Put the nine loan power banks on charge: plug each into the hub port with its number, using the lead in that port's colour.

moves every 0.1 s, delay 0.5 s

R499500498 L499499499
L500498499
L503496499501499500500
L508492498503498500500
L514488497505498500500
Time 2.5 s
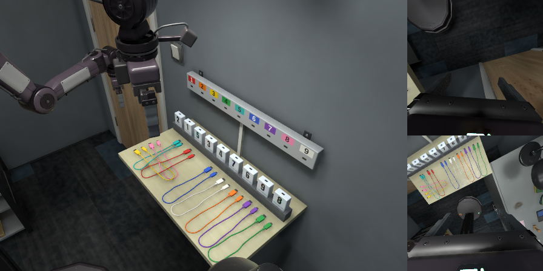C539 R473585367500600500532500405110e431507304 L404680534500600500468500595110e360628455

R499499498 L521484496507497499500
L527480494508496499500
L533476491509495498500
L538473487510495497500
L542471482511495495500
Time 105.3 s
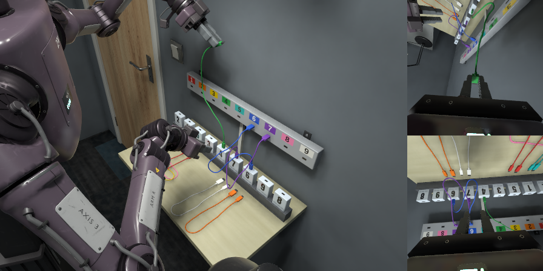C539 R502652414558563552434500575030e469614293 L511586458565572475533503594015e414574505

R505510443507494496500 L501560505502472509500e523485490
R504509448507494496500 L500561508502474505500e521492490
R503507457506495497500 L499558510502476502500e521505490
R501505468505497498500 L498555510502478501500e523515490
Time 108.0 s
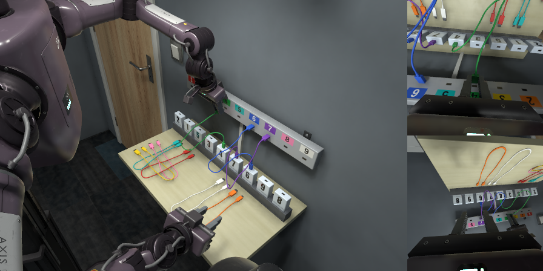C539 R506661364554543573422493562036e454582258 L514648466532591525437500578015e439564495

hold
hold
L500499500
L501499500500501500500
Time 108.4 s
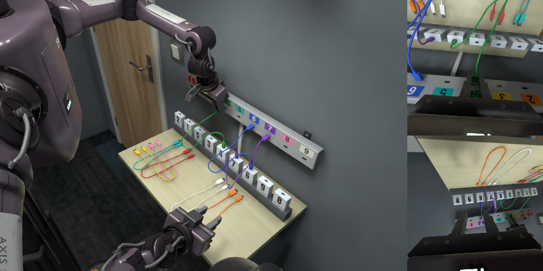C539 R506661364554543573422493562036e454582258 L516648468531591526436500577015e439564495

L502499501
L502499502
L502499503
L504499504
L505499505
L506499506
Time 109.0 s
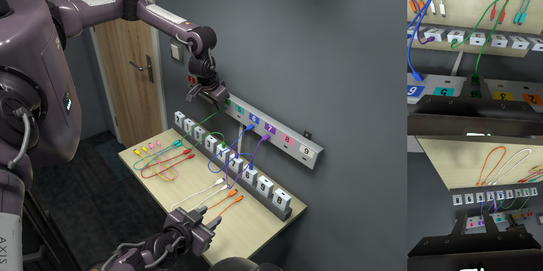C539 R506661364554543573422493562036e454582258 L516648468531592525437500578015e440564495

R500500501 L506499506
hold
hold
L507499506
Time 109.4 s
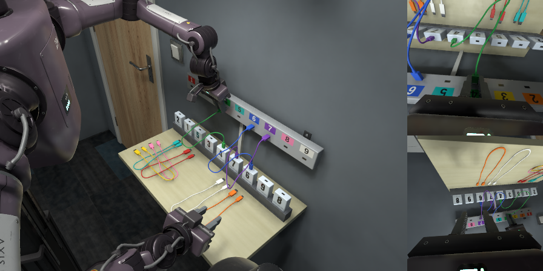C539 R506661364554543573422493562036e454582258 L517648468530592525437500578015e440564495

L509499508
L509499508
L508499507
L506499505
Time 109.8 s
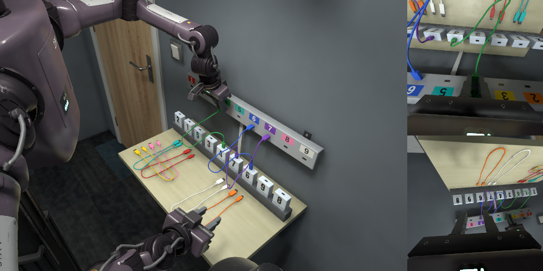C539 R506661364554543573422493562036e454582258 L517648468530592525437500578015e440564495

L503499503
L500499501
L499499500
L499499500
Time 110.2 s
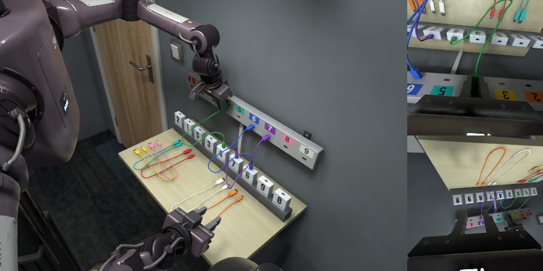C539 R506661363554543573422493562036e455582258 L518648469529592524437499578015e441564494

L499499500
hold
hold
L499499500500500500513
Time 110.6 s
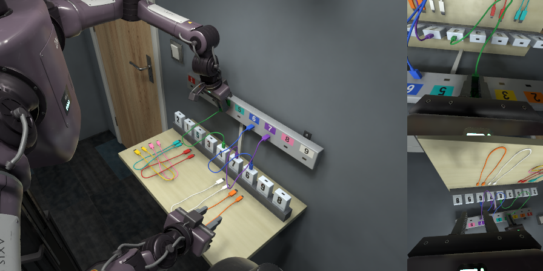C539 R507661364554543573422493562036e455582258 L518648469530592525437500578015e440564495

hold
hold
hold
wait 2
R498500501500501501487 L498498500500501499500
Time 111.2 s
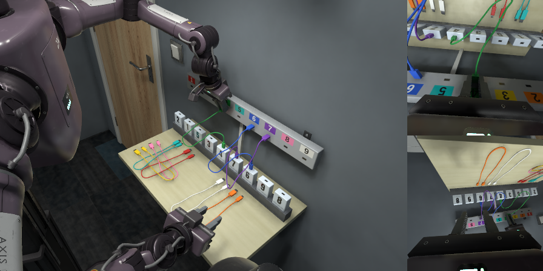C539 R506661364554543573422493562036e454582258 L518648469531592525437500578015e440564495

R496502502502503505500 L497490498498504497500
R492505503504506510500 L497481496496508495500e482492512
R487509505507510516500 L497474496496512489500e469491519
R484513507509513522500 L497472495496513481500
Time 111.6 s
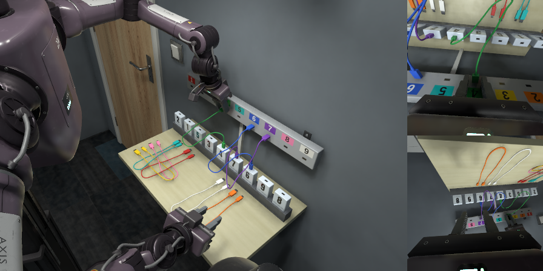C539 R506661364554543573422493562036e454582258 L518648469531592525437500578028e440564495

R482515508510516526500 L492479491494509475500
R481516509511519527500 L484489486490504473500
R481517508511521527500 L472503482485498477500
R481517507511521527500 L461515478480493483508
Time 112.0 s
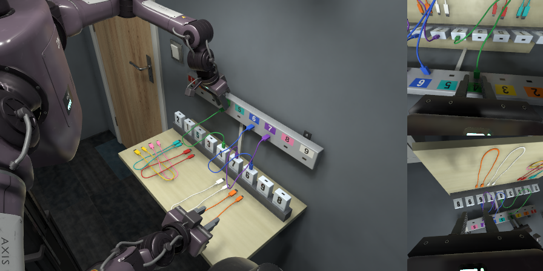C539 R504664365554547570430478568023e454583259 L518641467542589517447509584028e431561500

R481518507511522527500 L455522475477492487500
R481518507511524527500 L453525475477492489500
R481518507510525526500 L450524480482493490500
R481518508510526525500 L447521486490495489500
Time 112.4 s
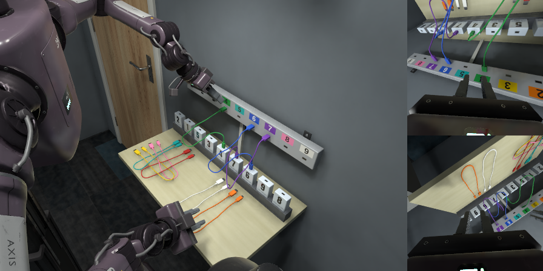C539 R496671369551557564466444576023e454589261 L511636462572570503460538584028e404565508

R483517510510527524500 L448516493499497489500
R488515514510529524500 L451511500509499490500
R495513519511530523500 L459506504514499492500
R503510525511531522500 L470504504513499494500e500516498
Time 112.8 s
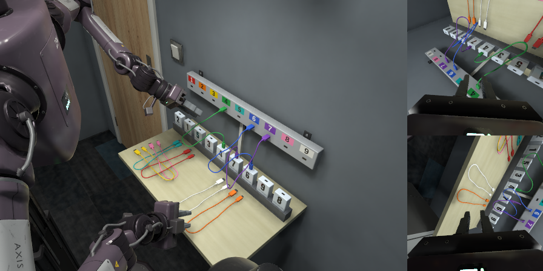C539 R488679372548567557519429568023e453597264 L491646452583556492461568562036e389569507

R511507531511532521500 L482502502509500496500e498513497
R520504536511532519500 L492501500
R526502540512532518500
R529501542512532517500
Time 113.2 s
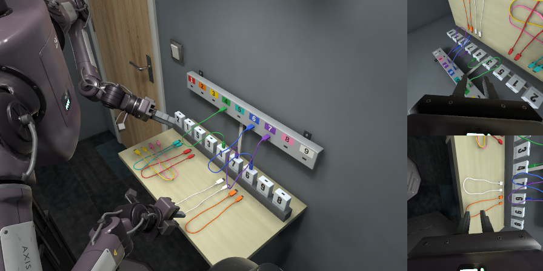C539 R483686379544576548568437537023e450607271 L470651451590544499468567567036e387575506

R529500542511533516500
R529499542511533515500
R528499540511531513500
R526499536510528511500
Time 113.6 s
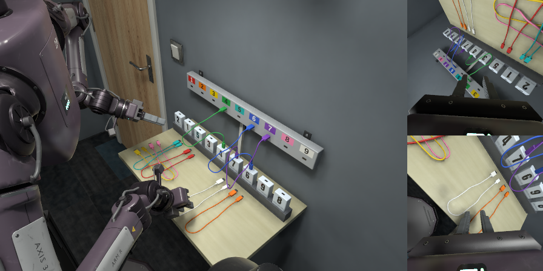C539 R491688394542581540590459488023e448622287 L465652452591540502471562572036e386578506

R521499530508523509500
R516498521506517506500
R510498512504511504500
R504498505502505501500
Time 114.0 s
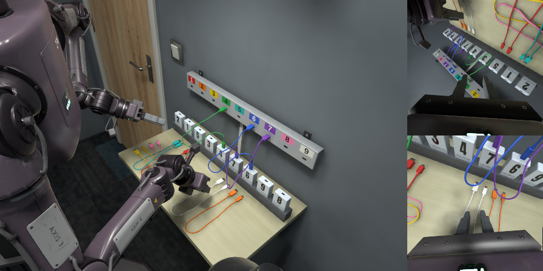C539 R504689413541585533579485440023e443633313 L465652452591541502471562572036e386578506

R500499500
R499499498500500500500
hold
hold
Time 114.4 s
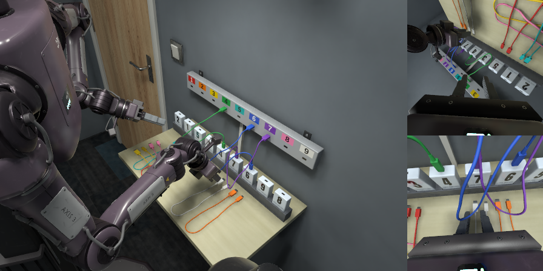C539 R512689424541586530560499420023e444634329 L465652452591541502470563572036e387578506

hold
hold
hold
R500499497 L500499497
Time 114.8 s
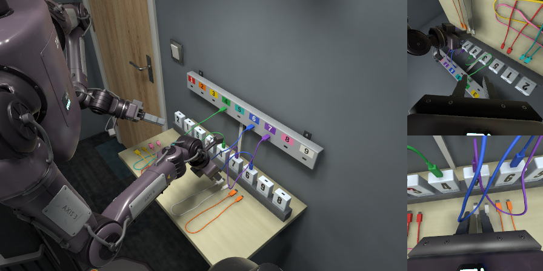C539 R512689424541586530559500420023e444634329 L465652452591541502471563572036e387578506

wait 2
R499499499 L499500498
hold
R499500499500500500505
R502504500
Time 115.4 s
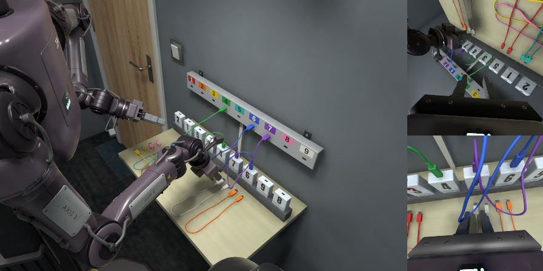C539 R512689424541586530559500420023e444634329 L466652452591541502471563572036e387578506

R505509502
R507514504
R508516505501500501500
R506514503
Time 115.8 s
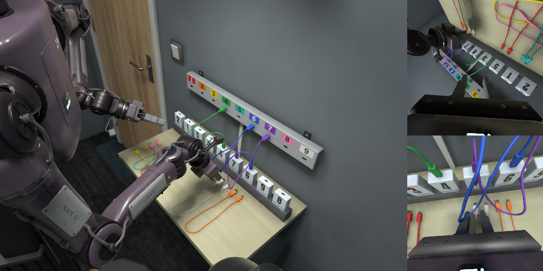C539 R512689424541586530559500420023e444634329 L466652452591541502471563572036e387579505

R503511501
R501506500
hold
hold
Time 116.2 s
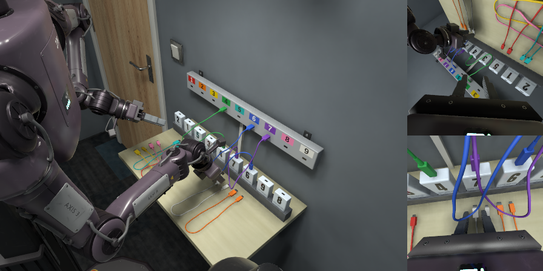C539 R514694425540587530559500420028e445633332 L466652452591541502471562572036e387579505

R499499499500500500472
hold
hold
hold
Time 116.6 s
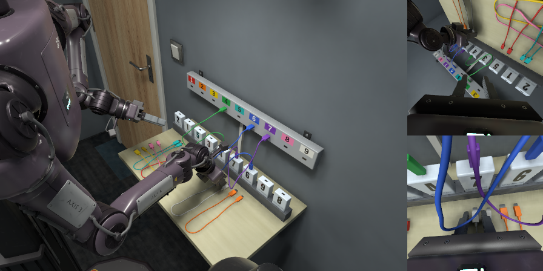C539 R516698427540587530560501420028e446633335 L466652452591541502471563572036e387579505

hold
hold
hold
hold
R499490499
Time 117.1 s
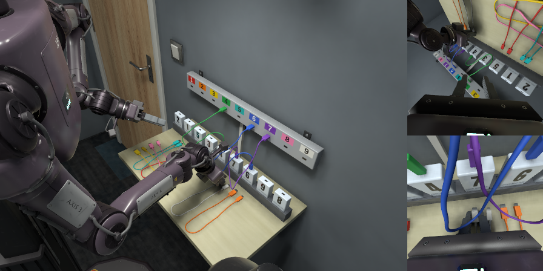C539 R516698427540587530560501420015e446633335 L466652452591541502471563572036e387579505

R499479498
R498467492502503501500
R496459486504505503500
R494453480506507505500
R495450476507509506500
R495449475507510506500
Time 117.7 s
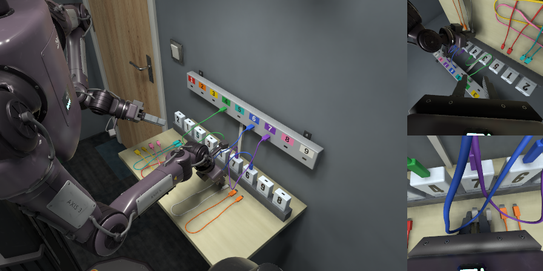C539 R516694426540587530560501420015e446633334 L466652452591541502471563572036e387579505

R496448475508511506500 L499499499501500500496
R498448476509513506500 L500499498506503500500
R499448477510515505500 L500500497512506500500
R501447478512518504500 L500500496520510500500
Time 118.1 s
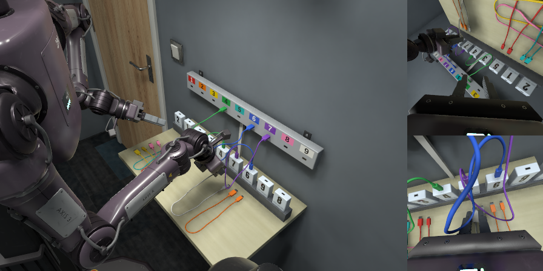C539 R514674419537587533550511414015e438635329 L466652452591541502471563572036e387579505

R504446479515521504500 L500501494528513501500
R507445480518525504500 L501501493533516501500
R508445481520527503500 L501501493536518500500
R508445483520525503500 L501500493537519500500
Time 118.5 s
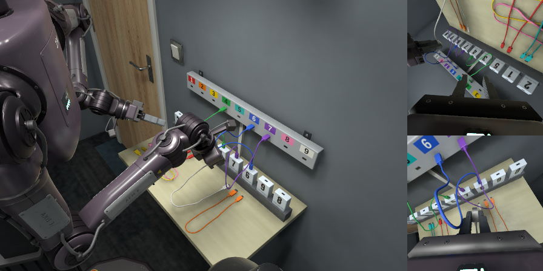C539 R513654410537585537535525410015e430636330 L466652451591540502473558577036e387579505

R508448485519522503500 L501500493538519500500
R506455489514516502500 L501501494538519499500
R503463493508509501500 L500502493538519499500
R502470497504504500500 L500501493537519499500
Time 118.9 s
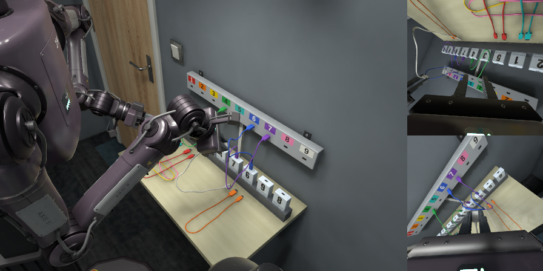C539 R516627400548576544497551414015e430636331 L466653449591541500495512599032e388580505

R501475501 L501500493537519498500
R500475502501501499500 L501500493538519498500
R500472503 L501502492538519498500
R501467503503502498500 L503503489538519497500
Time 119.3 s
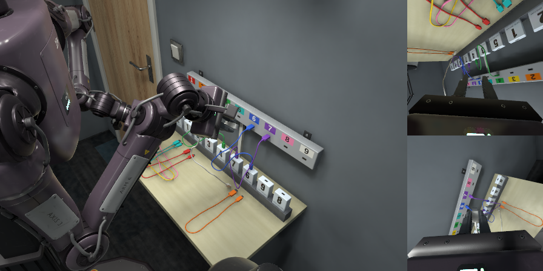C539 R519609396556569546476567430015e437635330 L467653447591541497520463591032e388580505

R501462503505504497500 L505505486538519497500
R501458503507505496500 L507507484538519498500
R501455503508506496500 L510509482538519497500e519516495
R500455503509506496500 L512510479538519497500e524520492
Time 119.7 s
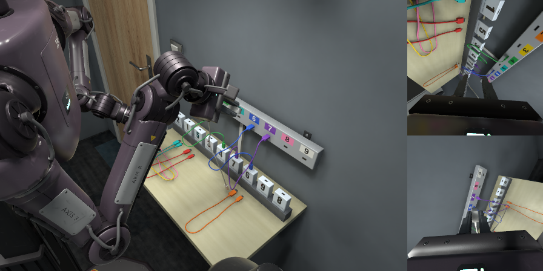C539 R519596397558567546474569432015e451631332 L468654444591541494540418540032e389582505

R501458503508506496500 L513512476538519497500
R501467503506505496500 L513512475538519497500
R501476503505503497500 L513512475538519496500
R500487502 L513512475538519496500
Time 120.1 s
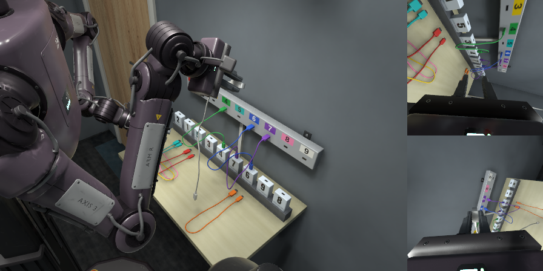C539 R520578399565559548473576441015e465624335 L471657438591542492539411477032e395588503

R500496502 L513512476537519496500e526517485
L512511478534517496500e526513486
R500500500 L511510481530515497500
L508508484523512498500
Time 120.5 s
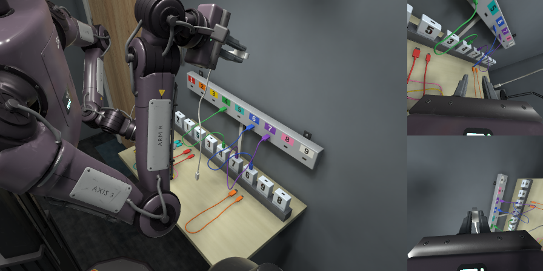C539 R521564401571551548473583451015e475617337 L478663428590542490520439423032e405598498

L505504489516508498500
R498499499 L502501494508504499500
hold
hold
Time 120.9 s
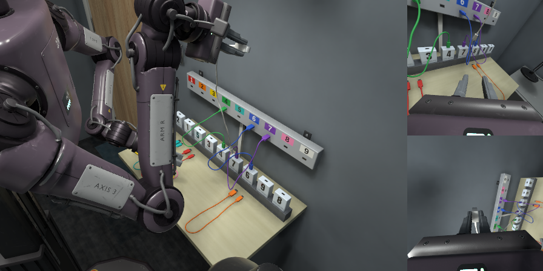C539 R522563402571551549473583452015e476616338 L484668419590543489495485401032e415605492

L499500499500500500500
L499500499
hold
hold
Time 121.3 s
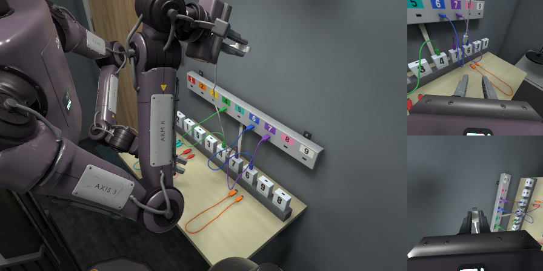C539 R522563402571551549473583452015e476616338 L485670416589543488487500401032e417606489

hold
hold
R498499498 L498499500
hold
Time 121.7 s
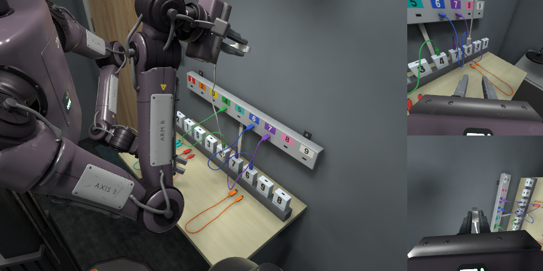C539 R522563402571551549473583452015e476616338 L485670416589543488487500401032e417606489

hold
hold
hold
hold
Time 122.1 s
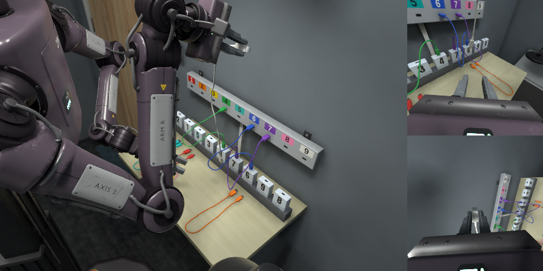C539 R522563402571551549473583452015e476616338 L485670416589543488487500401032e417606490

hold
hold
hold
hold
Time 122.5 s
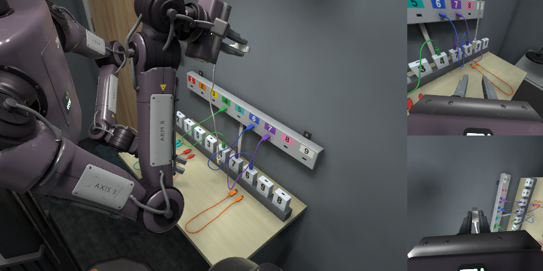C539 R521563402571551549473583452015e476616338 L485670416589543488487500401032e417606490

hold
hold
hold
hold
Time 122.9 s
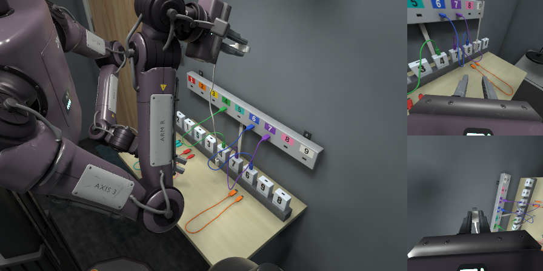C539 R521563402571551549473583452015e476616338 L485670416589543488487500401032e417606490

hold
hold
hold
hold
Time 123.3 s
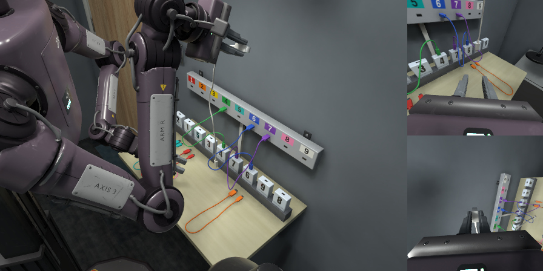C539 R521563402571551549473583452015e476616338 L485670416589543488487500401032e417606490

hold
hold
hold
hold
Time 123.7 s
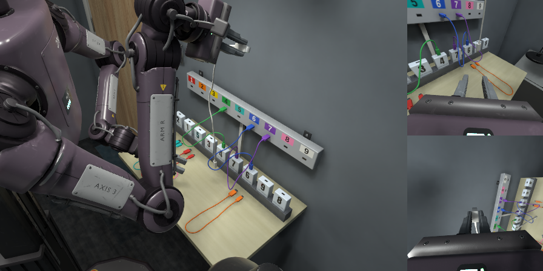C539 R521563402571551549473583452015e476616338 L485670416589543488487500401032e417606490

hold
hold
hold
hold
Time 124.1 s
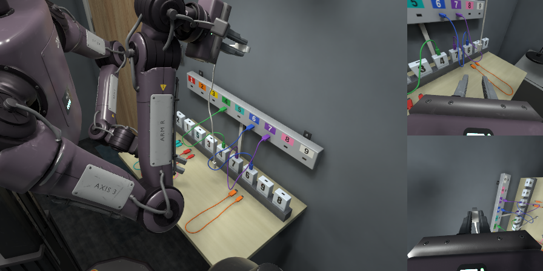C539 R521563402571551549473583452015e476616338 L485670416589543488487500401032e417606490

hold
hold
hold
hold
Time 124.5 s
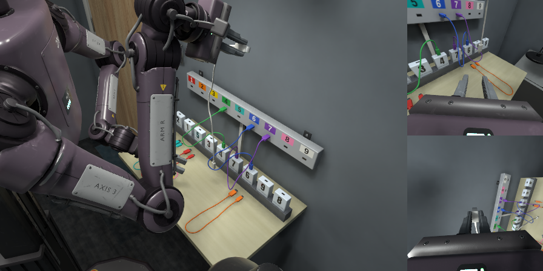C539 R521563402571551549473583452015e476616338 L485670416589543488487500401032e417606490

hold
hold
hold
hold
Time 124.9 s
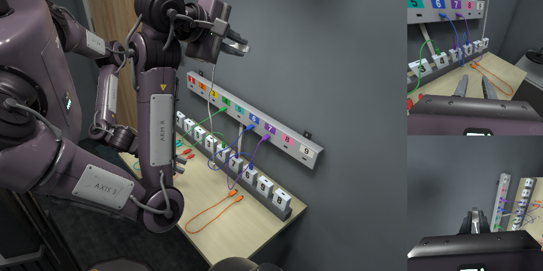C539 R521563402571551549473583452015e476616338 L485670416589543488487500401032e417606490

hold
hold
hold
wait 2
L506496497500500503500
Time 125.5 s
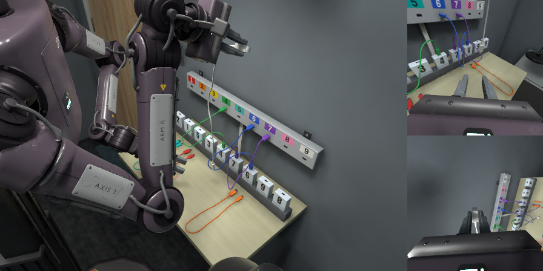C539 R521563402571551549473583452015e476616338 L485670416589543488487500401032e417606490

L514492494499500507500
R499500499 L522488490498499510500
L528485488498499513500
L531484488499499512500
L530486491499499510500
L524491494499500506500
L517496497
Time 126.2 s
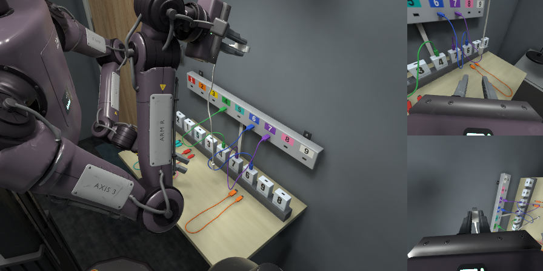C539 R521563402571551549474583452015e476616338 L489668415586549488488498401032e420602491

L508499498
L502499498
hold
hold
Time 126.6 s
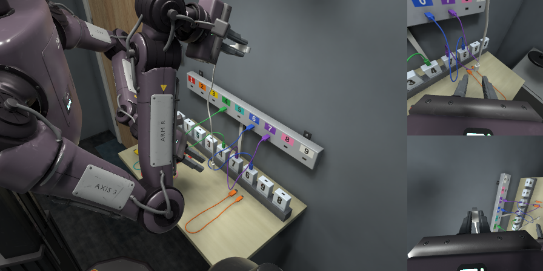C539 R522563402571551549473583452015e476616338 L503662410578562489490494401032e425597493

hold
L499500499500497499500
L499501499501493498500
L499501498501490497500
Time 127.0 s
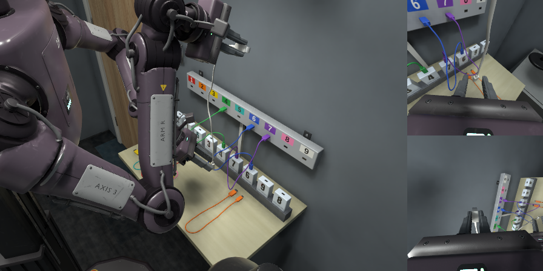C539 R521563402571551549473583452015e476616338 L507661410577563488490493401032e426598492

L500500497501487496500
L500500497501486495500
L499501498501486494500
L499500499500489495500
